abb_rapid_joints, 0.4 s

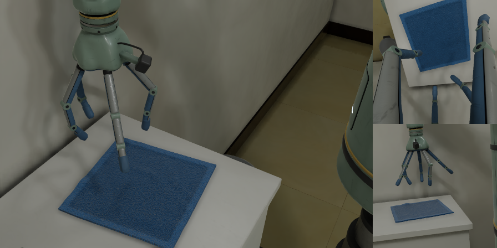R joints -16 23 -12 13 9 20 4, 517 293 902, 0 -1 -100, 87 50 0, 99, tips 0 -63 192, 137 -44 167, 31 42 192, -31 42 192, -136 -44 167. Torso joints 237. Camera 90 770 1399, 38 -69 -62, -86 -51 3
MoveAbsJ [-15.7,23.0,-12.1,12.5,9.3,19.9,3.7], vmax, fine, tool0;
g_MoveTo 99.1;
Set_thumb [0.0,-62.9,191.8];
Set_index [136.5,-44.4,167.4];
Set_middle [30.7,42.2,191.7];
Set_ring [-30.7,42.2,191.7];
Set_little [-136.5,-44.4,167.4];
Set_torso [237.4];

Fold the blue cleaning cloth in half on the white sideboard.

MoveAbsJ [-18.0,26.4,-10.8,9.0,4.5,21.4,19.9], vmax, fine, tool0;
g_MoveTo 64.3;
Set_thumb [0.0,-45.6,191.8];
Set_index [138.2,-45.0,165.7];
Set_middle [19.1,25.9,191.8];
Set_ring [-19.1,25.8,191.8];
Set_little [-138.2,-45.0,165.6];
